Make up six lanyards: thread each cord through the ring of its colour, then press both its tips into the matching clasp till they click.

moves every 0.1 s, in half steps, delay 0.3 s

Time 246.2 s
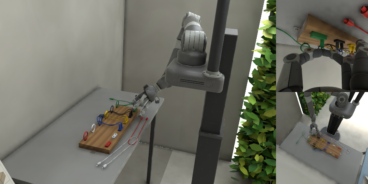C522 R503697680424562481525500403000t500489658i530607671m500507661r470594677e586561708

Rt500523482i500498501m500463467r500501500
Ri500499500
Rt500524482i500499500m500462466
Rt500524481i500498501m500462465
Ri500497501m500462464
Ri500496502
Ri500497501
Ri500497501
hold
Ri500498501
hold
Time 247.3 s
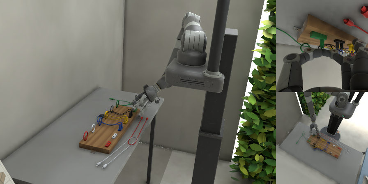C522 R503697680424562481525500403000t500490658i530596676m500507661r470595677e586561708

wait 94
R500504500t500523482i500501499m500463466r500501499
R500508500t500514489i500510495m500475479r500510495
R500506500t500499497i500517491m500498493r500521487
R500502500t500489501i500522487m500512499r500522486
Rt500488501i500517488m500514499r500519486
Rt500489501i500512491m500514501r500512491
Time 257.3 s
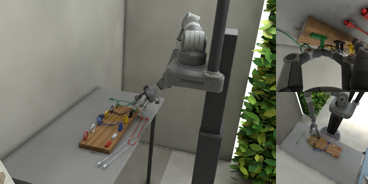C522 R503698680424562481525500403000t500489658i530600674m500507661r470600674e586562708

R502494500t500495500m500506501r500508494
R506488501t500499500i500509492m500501501
R510482502i500505496
R509480504i500504496m500499500
R502486509
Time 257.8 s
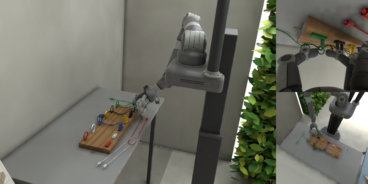C522 R503697681424562481525500403020t500478658i530620661m500521660r470624657e586562708

R493494513500496500500i500501499
R484498525501488496500
R477498536502478492500
R472500539505466489500
R472502539508456485500
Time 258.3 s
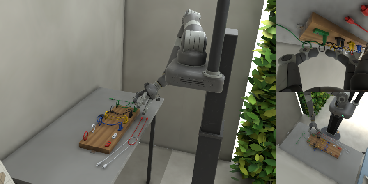C522 R504694683424562479527500404018t500478658i530625657m500520660r470625657e585557707

R473504537508450483500
R475504535510448484500
R475506535511446486500
R475506535515446487500
R476508533517446488500
